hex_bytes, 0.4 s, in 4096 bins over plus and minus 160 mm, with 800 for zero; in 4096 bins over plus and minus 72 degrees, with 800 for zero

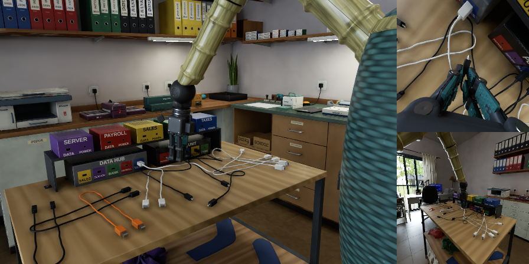R -82 322 1036, -12 99 5, 43 1 90, 12. Base. Camera 398, -1 23 97, 100 2 0

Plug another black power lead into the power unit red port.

99796D8E079C805AC1FFF800800800
